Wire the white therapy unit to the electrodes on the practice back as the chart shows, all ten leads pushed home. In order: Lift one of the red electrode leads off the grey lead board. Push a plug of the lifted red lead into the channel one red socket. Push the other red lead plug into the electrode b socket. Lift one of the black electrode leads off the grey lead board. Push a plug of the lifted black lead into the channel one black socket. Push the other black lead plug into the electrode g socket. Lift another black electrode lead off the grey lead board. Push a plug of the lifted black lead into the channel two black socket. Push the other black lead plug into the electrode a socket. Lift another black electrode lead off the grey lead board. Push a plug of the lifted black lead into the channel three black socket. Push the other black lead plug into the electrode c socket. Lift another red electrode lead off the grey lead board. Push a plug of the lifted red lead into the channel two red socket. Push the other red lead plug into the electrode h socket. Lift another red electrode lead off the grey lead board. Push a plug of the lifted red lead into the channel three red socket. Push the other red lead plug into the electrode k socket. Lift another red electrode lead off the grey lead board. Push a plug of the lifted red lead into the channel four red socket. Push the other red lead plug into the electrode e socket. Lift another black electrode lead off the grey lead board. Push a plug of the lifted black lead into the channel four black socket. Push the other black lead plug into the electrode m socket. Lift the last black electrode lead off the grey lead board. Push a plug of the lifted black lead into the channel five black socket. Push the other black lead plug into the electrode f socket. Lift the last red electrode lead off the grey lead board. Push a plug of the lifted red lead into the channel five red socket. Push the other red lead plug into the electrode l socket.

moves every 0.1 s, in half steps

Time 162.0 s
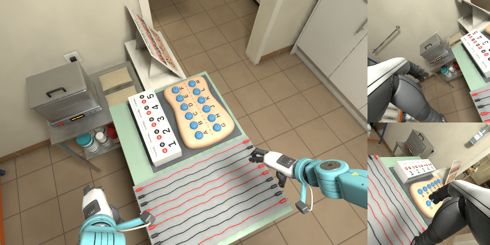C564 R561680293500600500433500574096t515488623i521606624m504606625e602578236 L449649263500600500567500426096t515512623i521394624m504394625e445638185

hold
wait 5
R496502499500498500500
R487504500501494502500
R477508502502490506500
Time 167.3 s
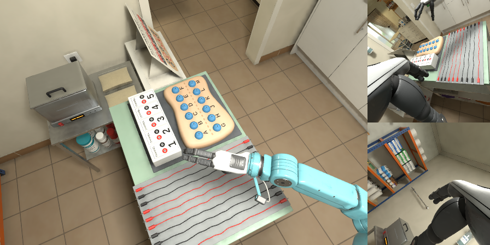C564 R507660296433568530429429504096t515488623i521606624m504606625e620660255 L426654196500600501461501408096t515512623i521394624m504394625e409651122

L474504431498534501500
L480504443497526499500
L486504460497518499500
L493502479498510501500
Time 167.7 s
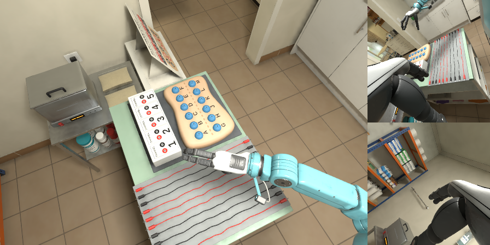C564 R507660296433568530429429504096t515488623i521606624m504606625e620660255 L422655185500600500446500416096t515512623i521394624m504394625e409652113

hold
hold
hold
Re493518498
Re483546493
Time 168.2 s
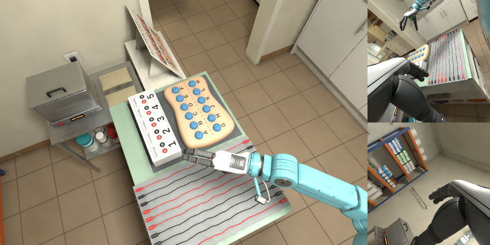C564 R507660296433568530429429504096t515488623i521606624m504606625e620662255 L422655185500600500445500416096t515512623i521394624m504394625e409652112

Re473562490
Re467564490
Re463564490
Re458562489
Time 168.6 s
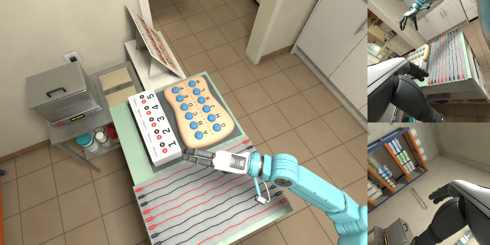C564 R507660296433568530429429504096t515488623i521606624m504606625e613675253 L422655185500600500445500416096t515512623i521394624m504394625e409652112

Re465546491
hold
hold
hold
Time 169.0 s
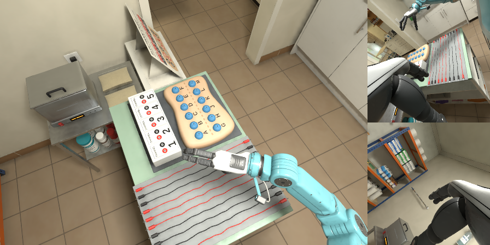C564 R507660296433568530429429504096t515488623i521606624m504606625e609681251 L422655185500600500445500416096t515512623i521394624m504394625e409652112

R500504500 L500504500
R498514501e503510501 L498514501e500514500
R499528503e503522503 L498526501e498530505
R501540502498500501500e505534502 L501540502e496546508
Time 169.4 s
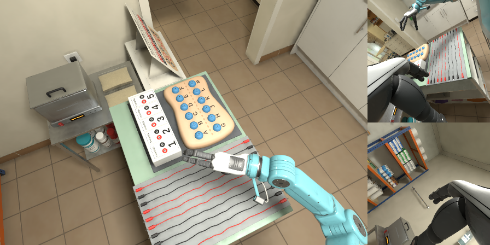C564 R507664297434568530429430504096t515488623i521606624m504606625e609683252 L422659185500600500445500416096t515512623i521394624m504394625e409655113

R501548502e506540500 L501550502e497552503
R498556501e506544498 L500554500e498554501
R499550498e504542501 L500548500e496550501
R500546500e503542501 L498546501499500498500e495548504
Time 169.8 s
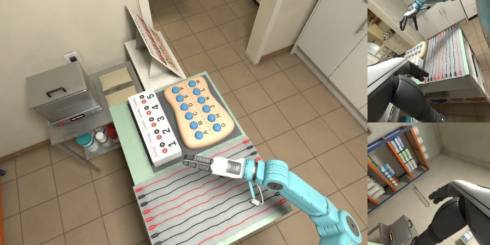C564 R507675296433568530429429504096t515488623i521606624m504606625e610692251 L422670185500600500445500416096t515512623i521394624m504394625e408666113

R500544500e501540504 L498544501e495546504
R500546500e501542502 L500546500e494548502
R500544500e501542504 L500544500e495546504
R500544500e501542504 L500544500e495548504
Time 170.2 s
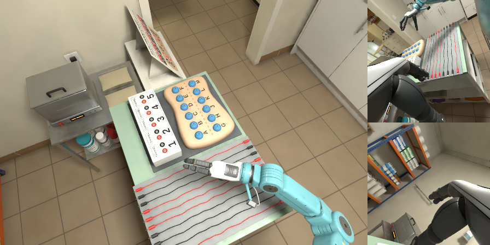C564 R507685297433568530429429504096t515488623i521606624m504606625e611701252 L422680185500600500445500416096t515512623i521394624m504394625e407677114

R500544500e501542502 L500544500e494548502
R500542500e501542502 L500542500e494546502
R500540500e501542502 L502540499e494544502
R500536500e501538504 L502536499e493542505
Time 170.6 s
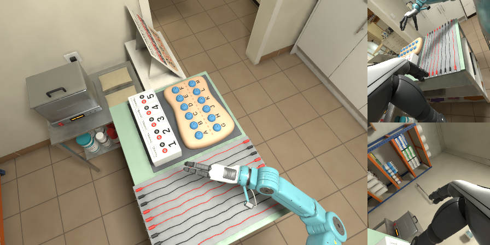C564 R507694297433568530430429504096t515488623i521606624m504606625e611711252 L422689185500600500445500416096t515512623i521394624m504394625e406687114

R501526497e501534508 L502526499e491536510
R501512497 L501512497e494520506
L499502498501500502500
hold
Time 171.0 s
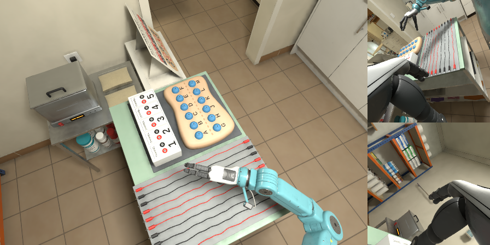C564 R507696296433568530430429504096t515488623i521606624m504606625e611715253 L422691185500600500445500416096t515512623i521394624m504394625e405691115

hold
hold
hold
R500500500 B499498500
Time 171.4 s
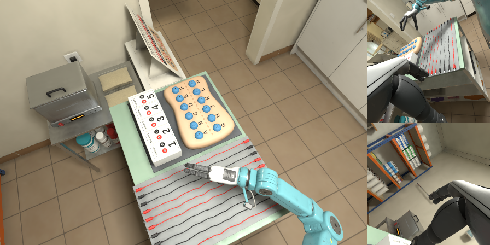C564 R507696296433568530429429504096t515488623i521606624m504606625e611715253 L422691185500600500445500416096t515512623i521394624m504394625e405691115

B497493501
B495486502
B492479502
B490472502
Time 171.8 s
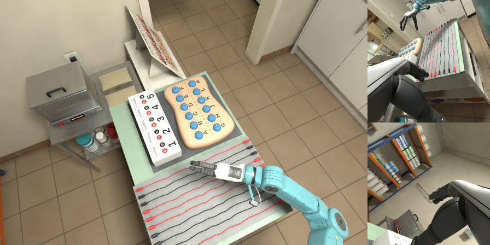C564 R513696299433568529429429504096t515488623i521606624m504606625e616715256 L429691187500600500446500416096t515512623i521394624m504394625e411691117

B488466503
L503500501 B486461504
B483456505
B482451505
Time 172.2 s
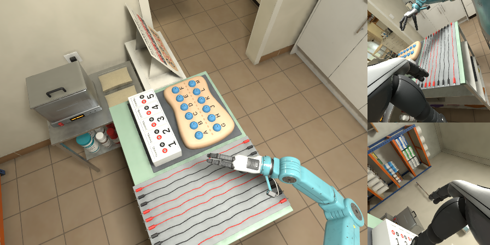C564 R529696306433568528429429503096t515488623i521606624m504606625e632715263 L446691193500600500447500415096t515512623i521394624m504394625e428691122

B480446505
B479443505
B478440506
B477437507
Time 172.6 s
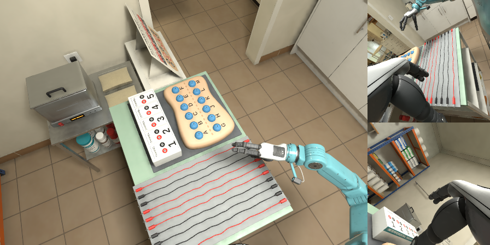C564 R552696316432568527429429502096t515488623i521606624m504606625e655715275 L471691201500600500448500414096t515512623i521394624m504394625e453691130

B476435507
B476434506
B476433506
B476434507
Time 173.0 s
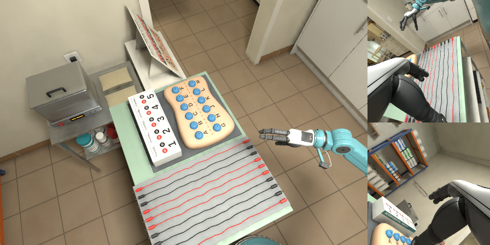C564 R578696328432568526429429500096t515488623i521606624m504606625e681715289 L499691212500600500450500413096t515512623i521394624m504394625e482691140

B476435507
B476436506
B477437506
B478440506
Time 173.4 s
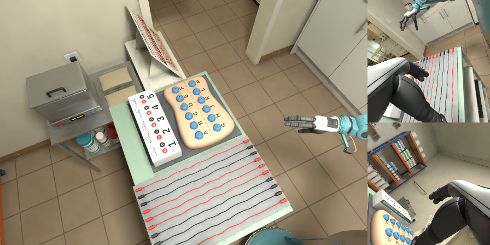C564 R602696341431568525429429499096t515488623i521606624m504606625e706715303 L526691223500600500452500412096t515512623i521394624m504394625e510691151

B479444506
B481449505
B483453505
B484458504
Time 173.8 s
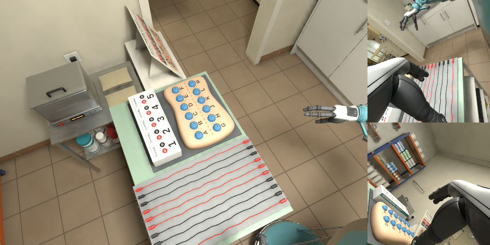C564 R621696350431568523429429498096t515488623i521606624m504606625e727715315 L547691231500600500453500412096t515512623i521394624m504394625e533691160

B486463504
B489469503
B491475502
B493481502
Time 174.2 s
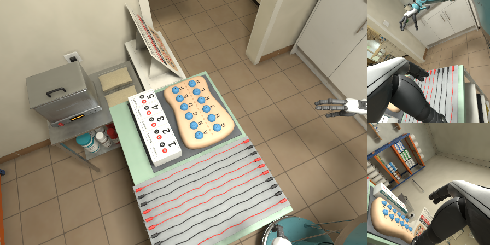C564 R632696356431568523429429497096t515488623i521606624m504606625e739715323 L559691237500600500454500411096t515512623i521394624m504394625e547691165

B495488501
B498495501
B501496501
B504491501
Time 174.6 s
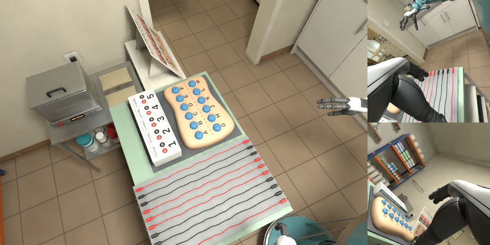C564 R634696358431568523429429497096t515488623i521606624m504606625e742715325 L561691238500600500454500411096t515512623i521394624m504394625e551691167

B507483502
B511474504
B514466506
B517460507
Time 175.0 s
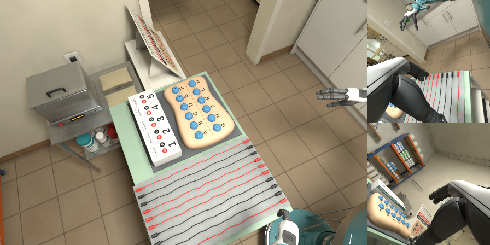C564 R636696370430568522429429496096t515488623i521606624m504606625e745715337 L565691249500600500455500410096t515512623i521394624m504394625e555691176

B519455508
B521450509
B523445509
B525441510
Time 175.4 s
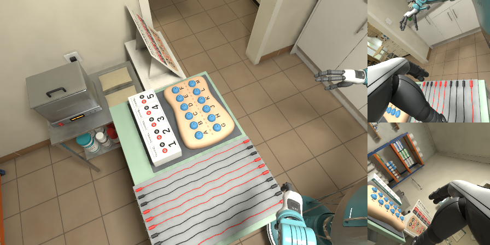C564 R640696392430568520430429494096t515488623i521606624m504606625e749715361 L572691270500600500458500409096t515512623i521394624m504394625e564691195

B527438511
B527437511
B527437511
B527437511
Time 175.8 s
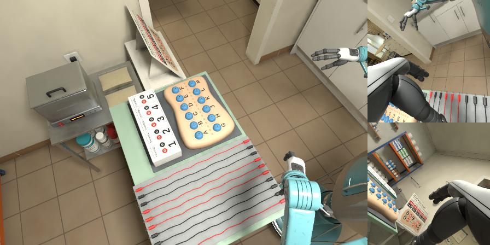C564 R644696420429568517430429492096t515488623i521606624m504606625e754715392 L581691295500600500461500408096t515512623i521394624m504394625e574691220

R500500500 B527438511
B526440510
B524443509
B522447509
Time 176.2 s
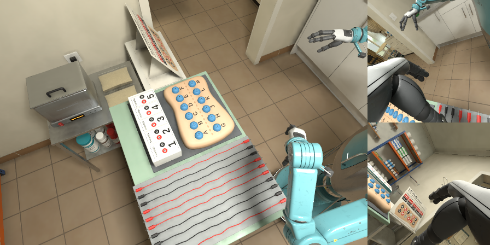C564 R647696446429568515430429490096t515488623i521606624m504606625e758715422 L587691319500600500464500407096t515512623i521394624m504394625e583691245

B520452508
B518458507
B516464506
B513471505
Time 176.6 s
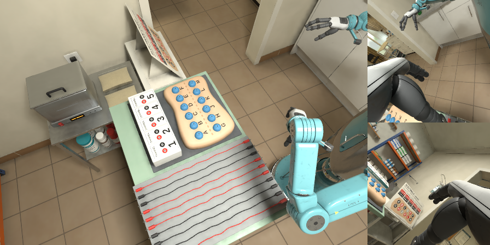C564 R648696464428568514430429488096t515488623i521606624m504606625e760715443 L591691336500600500466500406096t515512623i521394624m504394625e590691262

B509478504
B506486503
B502493501
hold
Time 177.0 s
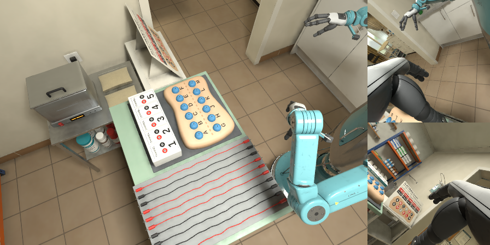C564 R649696469428568513430429488096t515488623i521606624m504606625e760715451 L592691341500600500466500406096t515512623i521394624m504394625e592691269

hold
hold
hold
hold
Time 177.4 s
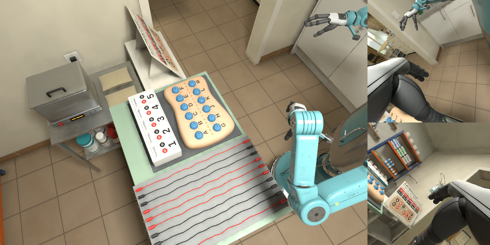C564 R649696469428568513430429488096t515488623i521606624m504606625e760715451 L593691340500600500466500406096t515512623i521394624m504394625e592691268

hold
hold
B501499503
B504498510
B508496519
